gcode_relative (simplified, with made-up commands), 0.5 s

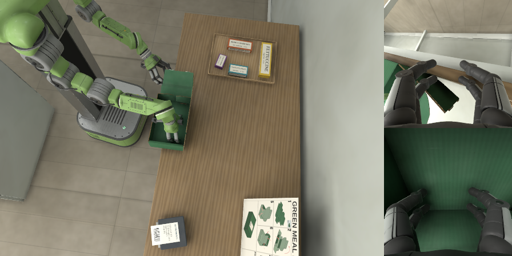R 593 -216 821, 17 4 -98, -17 98 1, 80, tips 18 -48 147, 18 48 146, -18 48 147, -18 -48 147. L 439 63 789, 74 -31 -59, 17 94 -29, 45, tips 18 30 146, 18 -31 147, -18 -30 146, -18 31 147. Base. Camera 780 -620 2089, -9 33 -94, 95 30 1

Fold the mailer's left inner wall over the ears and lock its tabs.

T1 G91 G1 X0.0 Y0.0 Z0.0 A0.0 B0.0 C0.0 S79.2
T1 M100 (thumb) 1.1 0.9 0.1
T2 G91 G1 X15.9 Y-29.4 Z47.0 A-14.7 B-0.4 C-15.3 S44.9
